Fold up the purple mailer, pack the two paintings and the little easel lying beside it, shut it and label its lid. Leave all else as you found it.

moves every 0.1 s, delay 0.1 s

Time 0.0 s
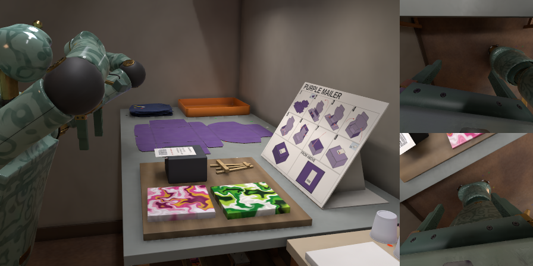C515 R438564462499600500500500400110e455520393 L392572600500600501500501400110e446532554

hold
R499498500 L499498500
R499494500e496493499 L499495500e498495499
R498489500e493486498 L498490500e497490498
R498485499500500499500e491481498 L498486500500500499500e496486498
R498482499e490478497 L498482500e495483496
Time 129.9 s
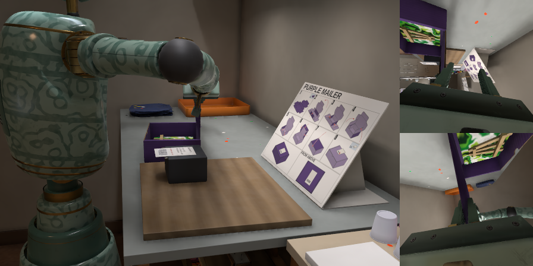C515 R503554552493547588400500492008e495513434 L508553616537561430593481532058e416514657

L473508483499508506500
L478503481499509507500
L485501483500508507500
L492500489
hold
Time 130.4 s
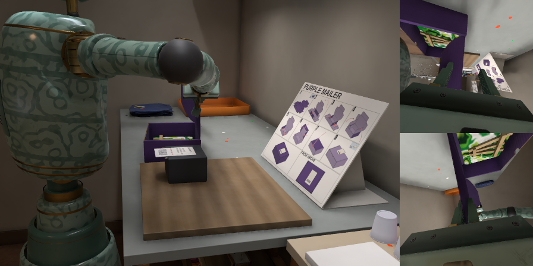C515 R502554552492547588400500491008e495513434 L498557608521564426598491519060e414514658

hold
hold
L498499492500503503500
L497499484499506505500
L498498476498507506500
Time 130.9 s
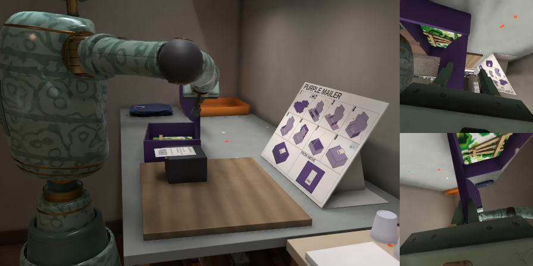C515 R502554552492547588400500491008e495513434 L497557606516564425598494516061e415514657

L498497470497506505500
L499495467493504503500
L501494468488501500487
L502493474486500499500
L503494482488500499469
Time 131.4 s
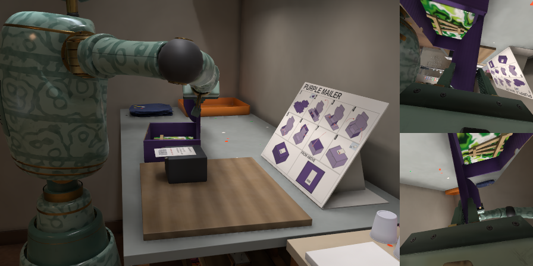C515 R503554552493547588400500492008e495513434 L497555591507555417600500509048e422516653

L504496491493500499500
L504499496498500500490
L504499499500499500490
L503500499500499500493
L502500500500500499494
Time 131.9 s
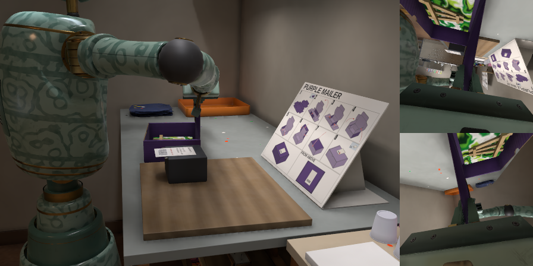C515 R502554552492547588400500491008e495513434 L499554587507547412600500509010e424520651

L501500500500499499495
L501500500500499500495
L501500500500499500495
R503499502500500500500 L502500502500498499500
R506499505500499500500 L503500505500496499500
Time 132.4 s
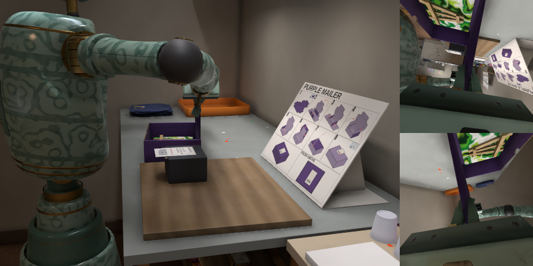C515 R503554552492547588400500491008e495513434 L499554587506547412600501508009e425520650

R509500509500498500500 L506500508500495500500
R512500511500497500500 L507500510500495500500
R513500512500497500500 L508499511500494499500
R513500513500497500500 L508499511500494499500
R513500513500497500500 L508499511500494499500
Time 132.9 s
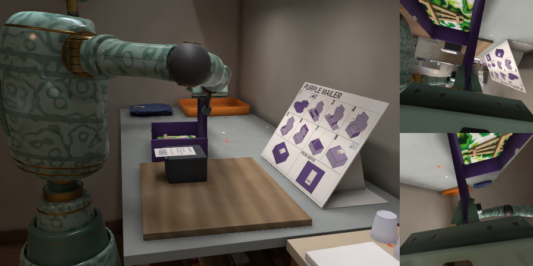C515 R508554557486547587401500484008e499515440 L502554592513547413599500514009e424521651

R513500512500497500500 L508499511500494500500
R510500510 L507499509500495500500
R507500507500500500500 L505499506500496499500
R503500503500500500500
hold
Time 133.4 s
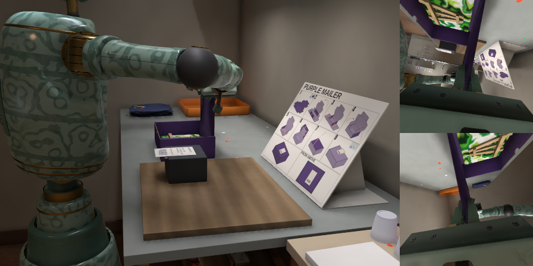C515 R513554562481547586402500478008e503517447 L505554597518547414598500520009e423521652

L501499500
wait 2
R499500499499501500500
R498500498498501500510
R497501496496501499507
R497501491495501498528e498487496
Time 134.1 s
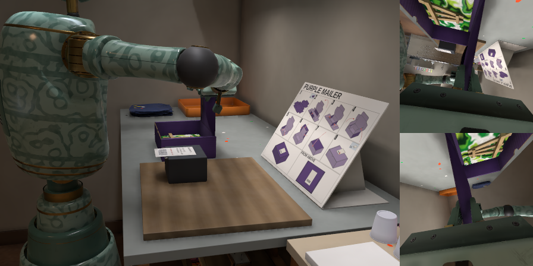C515 R513554562481548586402500478018e503517447 L506554597518547414598500521009e423521652

R499500479491501498500
R504497466488501498540
R510487462489502497516
R514476464493504495495
R517464477497508492500
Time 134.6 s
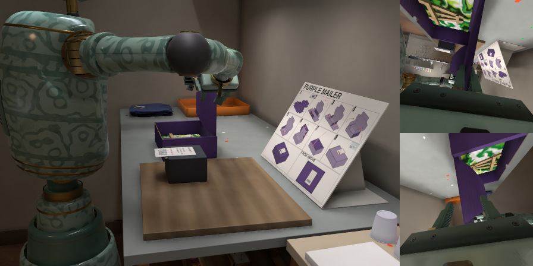C515 R516550548487562577402502482063e499510439 L506554597519547414598500522009e423521652

R519456493499512490467
R517457509495512488500
R514462521489510487480
R508472534483507487500e520456548
R502483543478504488495
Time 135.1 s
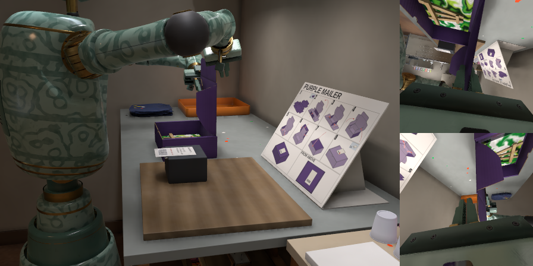C515 R524530550514571569402521498005e498499440 L506554597519547414598500522009e423521652

R496492548477503490500
R492497550479503491500
R491499550481503491500
R490500549482502491500
R491501540485502493500
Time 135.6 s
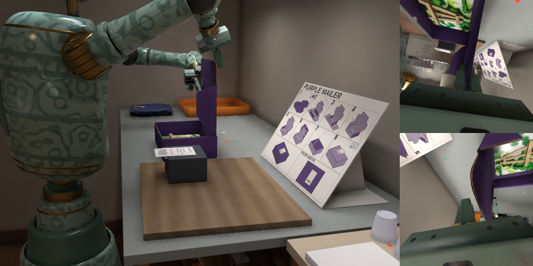C515 R522527576531588536407536492000e503476480 L506554597519547414598500522009e423521652

R492500528489501495500
R489500516
R484500509499500499500
R476499508
R469500509
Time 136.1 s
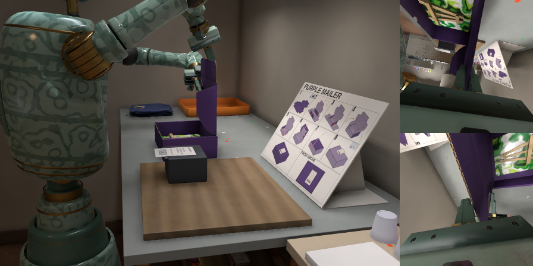C515 R515527588537590524409540489000e497471503 L506554597519547414598500522009e423521652

R467504507
R468508504500500499510
R473515500501501497508
R478522497501501497534
R486524498500500498500e499502507
